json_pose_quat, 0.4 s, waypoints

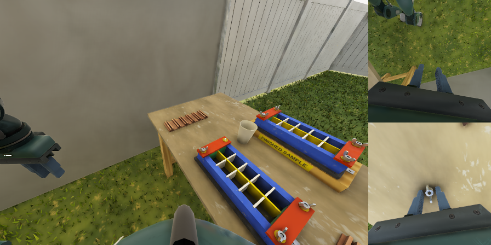R 254 -725 21, 1 1 -100, -18 98 1, 30. L 298 368 215, -1 0 -100, -2 100 0, 30. Base. Head 0 38. Camera 115 0 533, 79 0 -62, 0 -100 0
{"right": {"position": [0.254, -0.725, 0.021], "rotation": [0.006, -0.091, 0.996, 0.003], "gripper": 0.030}, "left": {"position": [0.298, 0.368, 0.215], "rotation": [0.005, 0.010, -1.000, -0.001], "gripper": 0.030}, "base": [0.000, 0.000, 0.000], "head": [0.000, 0.663]}

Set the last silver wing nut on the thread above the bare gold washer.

{"right": {"position": [0.254, -0.725, 0.008], "rotation": [0.006, -0.090, 0.996, 0.003], "gripper": 0.033}, "left": {"position": [0.299, 0.368, 0.215]}}
